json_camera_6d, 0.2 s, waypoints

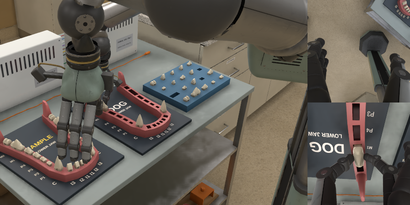R -192 4 1487, -3 85 52, -52 43 -74, 17, tips 0 -18 145, 23 89 139, 0 17 146, -23 89 139. L -132 53 795, -5 84 54, 18 -52 83, 126, tips 0 76 145, 23 -74 147, 0 -74 147, -23 -74 147. Base. Camera 882, 5 -84 -54
{"right": {"position": [-0.192, 0.004, 1.487], "rotation": [0.851, 0.295, -0.434, -0.524, 0.428, -0.736], "gripper": 0.017, "thumb": [0.000, -0.018, 0.145], "index": [0.023, 0.089, 0.139], "middle": [0.000, 0.017, 0.146], "ring": [-0.023, 0.089, 0.139]}, "left": {"position": [-0.132, 0.053, 0.795], "rotation": [-0.982, -0.137, 0.126, 0.180, -0.523, 0.833], "gripper": 0.126, "thumb": [0.000, 0.076, 0.145], "index": [0.023, -0.074, 0.147], "middle": [0.000, -0.074, 0.147], "ring": [-0.023, -0.074, 0.147]}, "base": [0.000, 0.000, 0.000]}

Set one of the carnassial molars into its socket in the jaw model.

{"right": {"position": [-0.192, 0.008, 1.490], "rotation": [0.851, 0.296, -0.434, -0.524, 0.428, -0.736], "gripper": 0.001, "thumb": [0.000, -0.014, 0.143], "index": [0.023, 0.089, 0.139], "middle": [0.000, 0.011, 0.144], "ring": [-0.023, 0.088, 0.140]}, "left": {"position": [-0.132, 0.053, 0.795], "rotation": [-0.982, -0.138, 0.126, 0.180, -0.522, 0.833], "gripper": 0.126, "thumb": [0.000, 0.076, 0.145], "index": [0.023, -0.074, 0.147], "middle": [0.000, -0.074, 0.147], "ring": [-0.023, -0.074, 0.147]}, "base": [0.000, 0.000, 0.000]}
